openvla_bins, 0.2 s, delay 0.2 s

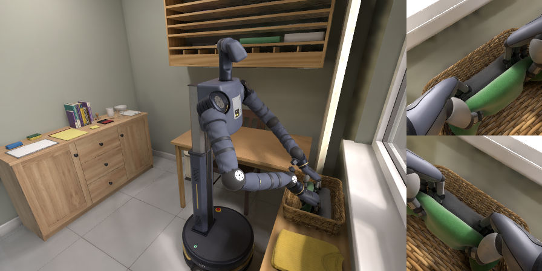R 531 360 1031, 17 83 53, 94 3 -34, 15, tips 15 29 125, 21 60 125, 4 58 126, -12 52 122, -27 54 109. L 598 311 1141, -4 98 19, -77 -15 62, 14, tips 16 -27 125, 21 -58 126, 4 -55 126, -13 -50 122, -28 -51 110. Base. Camera 788, -3 -92 -39

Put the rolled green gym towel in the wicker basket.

128 128 128 128 128 128 0 128 128 128 128 128 128 128 128 128 128 128 128 128 128 128 128 128 128 128 128 128 1 128 128 128 128 128 128 128 128 128 128 128 128 128 128 128 128 128 128
